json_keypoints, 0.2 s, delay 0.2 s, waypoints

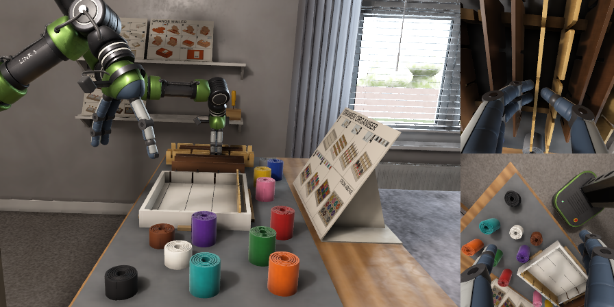R 416 -246 243, 0 0 -100, -82 58 0, 126, tips 0 -75 146, 12 74 147, -12 74 147. L 574 433 65, 0 -4 -100, 0 100 -4, 10, tips 0 14 146, 12 -14 147, -12 -13 147. Base. Camera 607 -985 415, 1 97 -24, 100 0 4
{"right": {"points": [416.2, -245.6, 363.1, 476.1, -287.8, 243.2, 356.5, -203.7, 243.1], "thumb": [0.0, -74.9, 145.6], "index": [11.5, 73.7, 146.7], "middle": [-11.5, 73.7, 146.7]}, "left": {"points": [573.8, 438.0, 185.2, 573.7, 448.2, 64.6, 573.6, 417.8, 65.9], "thumb": [0.0, 14.1, 145.6], "index": [11.5, -13.5, 146.7], "middle": [-11.5, -13.3, 146.9]}, "base": [0.0, 0.0, 0.000]}

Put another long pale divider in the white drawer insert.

{"right": {"points": [417.0, -246.8, 362.7, 476.2, -288.6, 242.3, 356.6, -204.6, 243.0], "index": [11.5, 73.6, 146.8], "middle": [-11.5, 73.6, 146.8]}, "left": {"points": [573.5, 438.4, 185.1, 573.5, 442.5, 64.7, 573.3, 422.5, 65.7], "thumb": [0.0, 8.7, 145.6], "index": [11.5, -9.0, 146.7], "middle": [-11.5, -7.8, 146.9]}, "base": [0.4, 0.4, 0.000]}
